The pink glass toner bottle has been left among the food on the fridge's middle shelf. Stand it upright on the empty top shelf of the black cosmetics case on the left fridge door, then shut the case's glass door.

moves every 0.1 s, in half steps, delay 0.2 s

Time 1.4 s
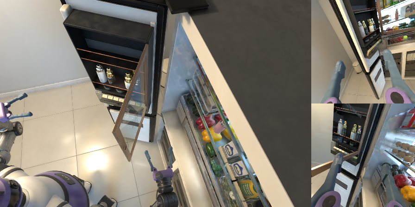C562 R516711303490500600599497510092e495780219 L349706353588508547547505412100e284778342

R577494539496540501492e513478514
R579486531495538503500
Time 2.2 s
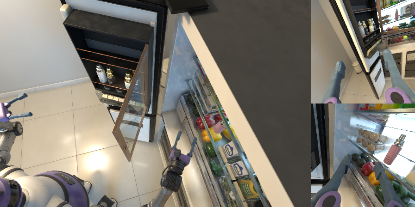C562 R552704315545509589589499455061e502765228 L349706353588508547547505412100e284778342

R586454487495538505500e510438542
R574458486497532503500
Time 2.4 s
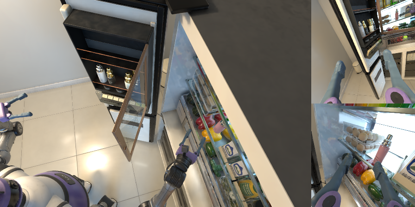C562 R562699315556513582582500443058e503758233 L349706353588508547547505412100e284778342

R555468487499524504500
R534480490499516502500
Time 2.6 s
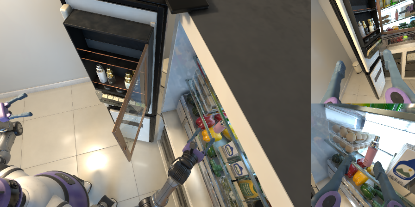C562 R570694313566515574575500434058e504752237 L349706353588508547547505412100e284778342

hold
R502498501
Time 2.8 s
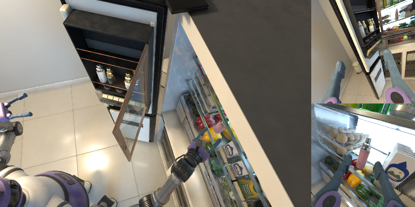C562 R574692312570516569570500429058e504748239 L349706353588508547547505412100e284778342

hold
hold
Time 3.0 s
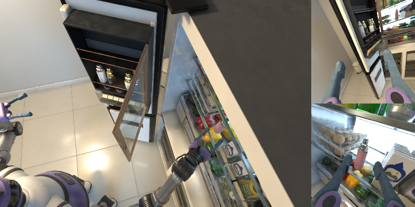C562 R574692312571516569570500429058e504748239 L349706353588508547547505412100e284778342

R511504513
R528510534
R541512548e498472516
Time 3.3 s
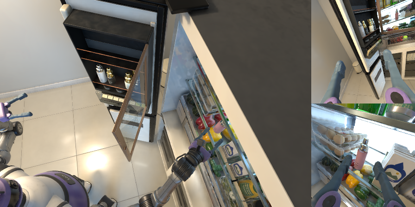C562 R575692313571516569570500429058e504748240 L349706353588508547547505412100e284778342

R545510549e497464518
R543506540500500500500
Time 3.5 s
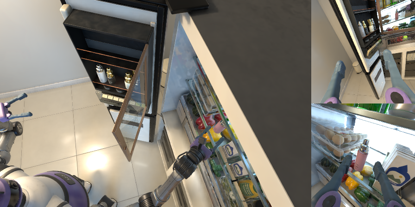C562 R579693317570516569570500429058e504745242 L349706353588508547547505412100e284778342

R536504536
R531502531e495462517
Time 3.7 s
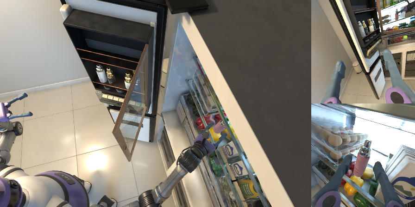C562 R584694323570516569570500429058e503740245 L349706353588508547547505412100e284778342

R526500527e497460512
R519498515
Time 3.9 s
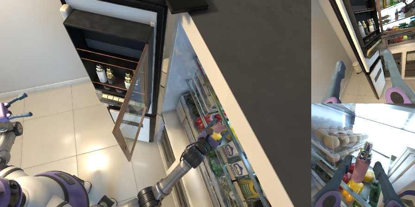C562 R587695327570516569570500429058e502736248 L349706353588508547547505412100e284778342

hold
R502502501
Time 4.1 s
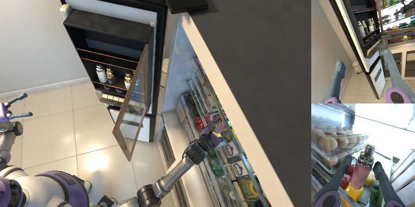C562 R590695329570516569570500429058e502732249 L349706353588508547547505412100e285778341

R500500500500500500460
R500500500500500500460
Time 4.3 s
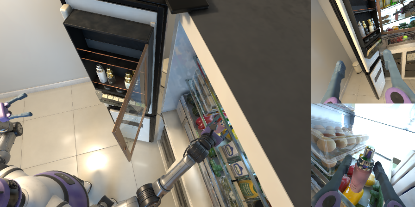C562 R591695329570516569570500429058e502732249 L349706353588508547547505412100e285778341

R500500500500500500460
R500500500500500500460
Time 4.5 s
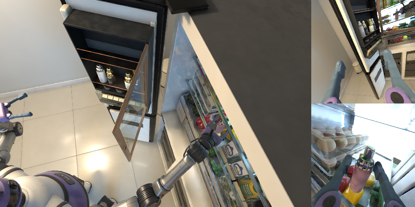C562 R591695330570516569570500429055e502732249 L349706353588508547547505412100e285778341

R500500500500500500466
hold
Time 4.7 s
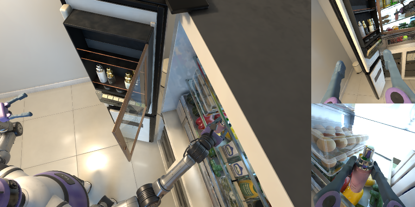C562 R591695329570516569570500429033e502732249 L349706353588508547547505412100e285778341

hold
hold
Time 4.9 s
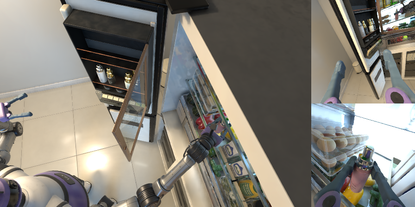C562 R591695329570516569570500429033e502732249 L349706353588508547547505412100e285778341

R493492494
R485484486
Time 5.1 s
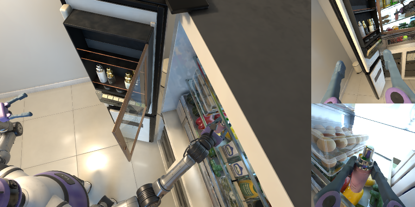C562 R590695329570516569570500429033e502732249 L349706353588508547547505412100e285778341

R475484475
R469490469
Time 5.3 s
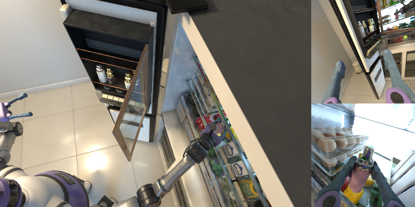C562 R589694328571516569570500429033e502733248 L349706353588508547547505412100e285778341

R463494466
R458494464500498500500
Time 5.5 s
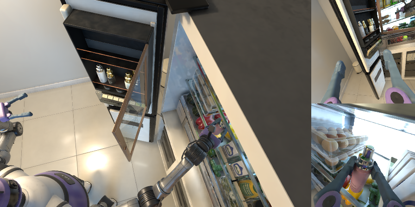C562 R585692324571516569570500428033e504737245 L349706353588508547547505412100e285778341

R449486464502496501500
R443476465
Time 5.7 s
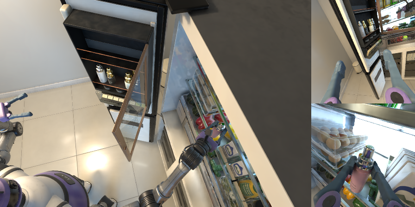C562 R581692321570516569570500429033e505740240 L349706353588508547547505412100e285778341

R448472470499496502500
R460474479499496502500
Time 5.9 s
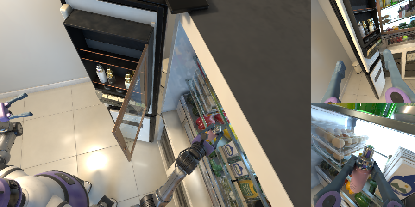C562 R575690317570515570571500430033e506742236 L349706353588508547547505412100e285778341

R477484492
hold
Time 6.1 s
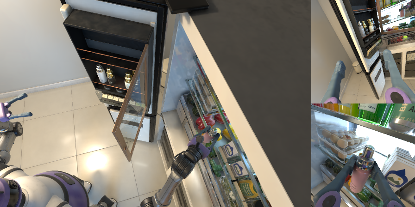C562 R570687314568516571572501431033e506742235 L349706353588508547547505412100e285778341

R500500500
hold
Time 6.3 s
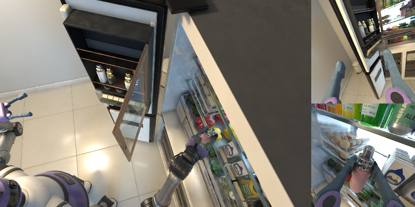C562 R569686314568516571572501431033e506742235 L349706353588508547547505412100e285778341

R495496497
R474480489502498501500
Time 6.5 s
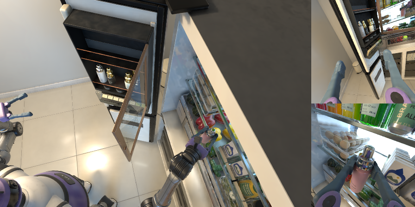C562 R569686314568516571572501431033e506742235 L349706353588508547547505412100e285778341

R449460483502496501500
R430444476502492501500e500486506
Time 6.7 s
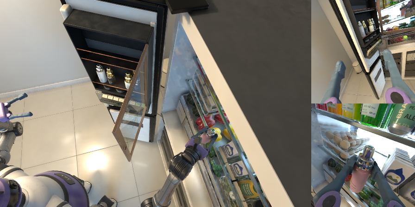C562 R567685313568516572573502431033e506742234 L349706353588508547547505412100e285778341

R418436473501490502500e500478508
R414434474503490503500
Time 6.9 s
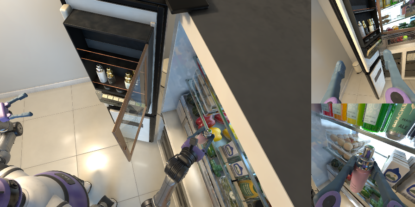C562 R560679310566515574574502433033e507740234 L349706353588508547547505412100e285778342

R414432472504490501500
R415434468504490501500
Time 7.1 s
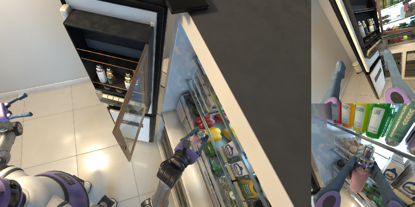C562 R550672307563515576577504436033e507737235 L349706353588508547547505412100e284778342

R416436466504490501500
R415438461504488499500
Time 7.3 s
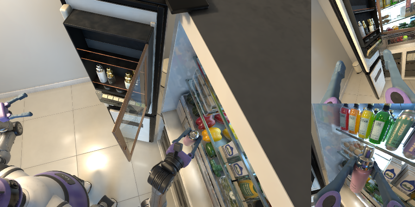C562 R541664304560514579579505439033e506733236 L349706353588508547547505412100e284778342

R416442458504488499500
R416446451504488499500
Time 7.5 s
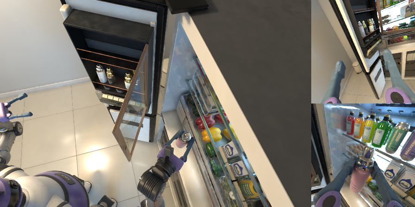C562 R531658299557513581581506442033e506728236 L349706353588508547547505412100e284778342

R414448449507486498500e496458491
R415452447507486498500e499460479
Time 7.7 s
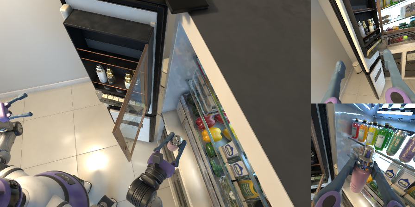C562 R522652294553511584584506446033e506724236 L349706353588508547547505412100e284778342

R413456444507488496500e499458471
R411460446509488496500e500460459
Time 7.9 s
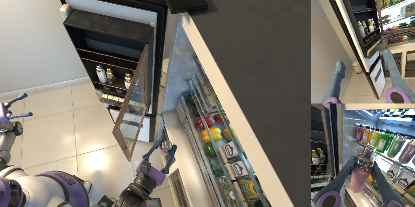C562 R513646288549508587587507451033e505719234 L349706353588508547547505412100e284778342

R407464451509488496500e497458456
R403466458509488496500e494456459
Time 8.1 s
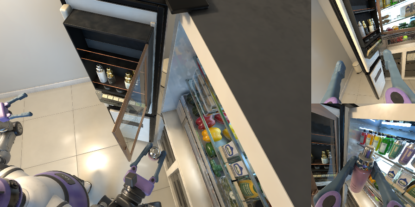C562 R503642282545504589589507454033e505715230 L349706353588508547547505412100e284778342

R398468470511490497500e489452462
R395472483511492497500e485452486
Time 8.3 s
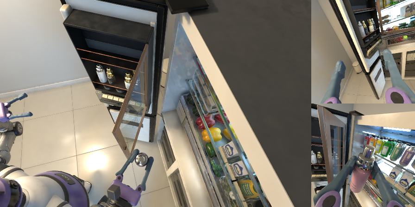C562 R492638277542500591591507459033e505710225 L349706353588508547547505412100e284778342

R394476501511496497500e479448501
R399482530511500497500e476448521
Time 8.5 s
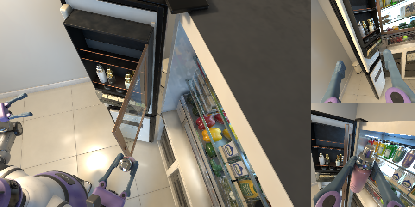C562 R480635274539496592592508461033e503704223 L349706353588508547547505412100e284778342

R408488553511502497500
R423496575511504497500
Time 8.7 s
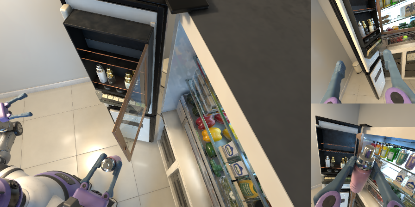C562 R469633277539492592592509461033e500698225 L349706353588508547547505412100e284778342

R438498589511508497500
R452500597511508497500
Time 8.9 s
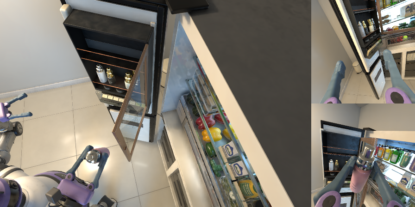C562 R460633285541487590591509460033e497694232 L349706353588508547547505412100e284778342

R461500602511506497500
R471500604514506495500
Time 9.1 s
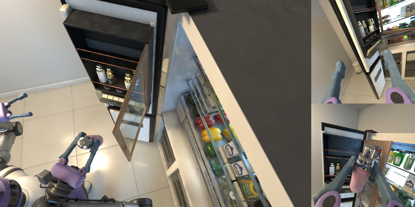C562 R454633295544483588590510457033e493691239 L349706353588508547547505412100e284778342

R479500606514506495500
R486498608514502493500
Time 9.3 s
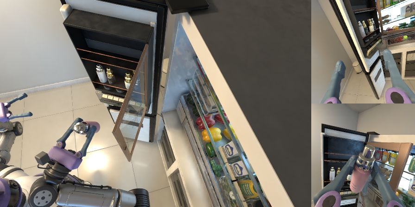C562 R451633307546478586589511456033e490691246 L349706353588508547547505412100e284778342

R493496608516500494500
R499496607516498494500e483510535
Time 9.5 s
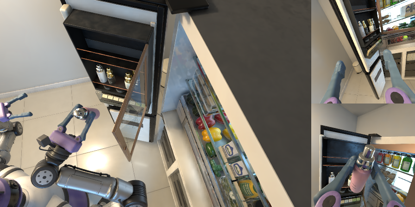C562 R449632319546473584589511455033e487692253 L349706353588508547547505412100e284778342

R502496610514496493500e484492512
R509492608512494493500e483488510
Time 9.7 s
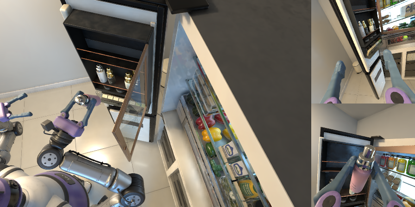C562 R449632331546467583589512456033e485693257 L349706353588508547547505412100e284778342

R514490605510494494500e480480507
R519488602510494494500e471464501
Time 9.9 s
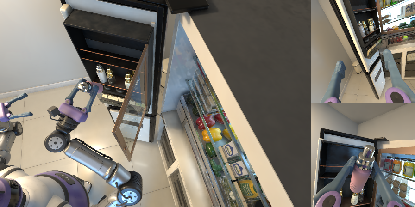C562 R450631347543461582590512458033e483692258 L349706353588508547547505412100e284778342

R521484592507494496500e463458499
R517482570e466468506
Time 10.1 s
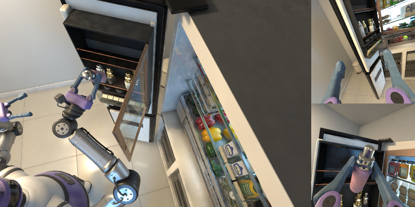C562 R451630356541458581591511460033e479688259 L349706353588508547547505412100e284778342

R513484545502496501500e475482510
R509490521
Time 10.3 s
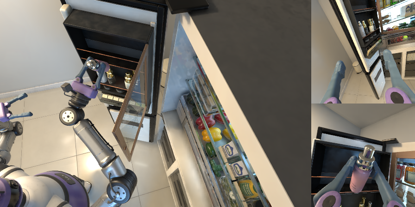C562 R453629364539456581592511462033e475684260 L349706353588508547547505412100e284778342

hold
hold
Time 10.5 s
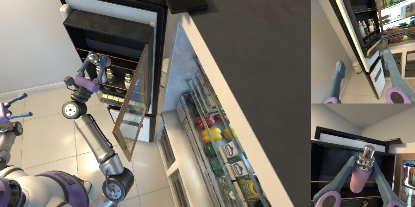C562 R454628367538456581592511463033e473684261 L349706353588508547547505412100e284778342

hold
hold
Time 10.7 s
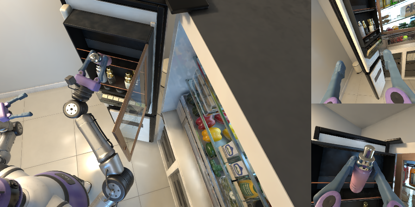C562 R454628367538456581592511463033e473683261 L349706353588508547547505412100e284778342

hold
R500494500 L500496500
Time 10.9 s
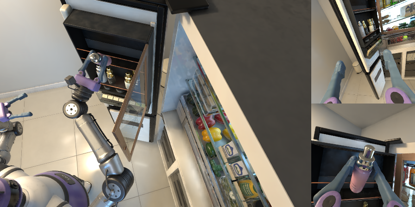C562 R454628367538456581592511463033e473683261 L349706353588508547547505412100e284778342

R500482500e498480499 L500482500e500482500
R500468500e501464498 L500468500e501468498
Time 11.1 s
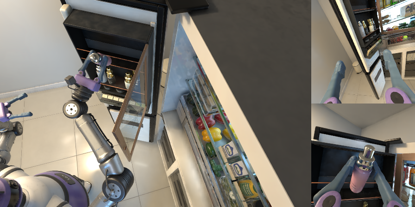C562 R454627367538456581592511463033e473683261 L349706353588508547547505412100e284778342

R499462498e502462501 L499464498e503466497
R501472498e500472500 L501474498e502474499
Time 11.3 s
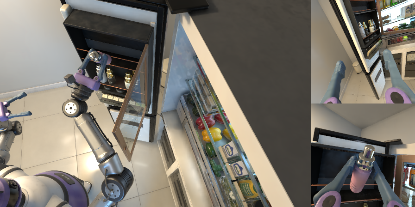C562 R454624367538456581592511463033e473679261 L349702353588508547547505412100e284774342

Re500486500 L500488500e500488500
hold
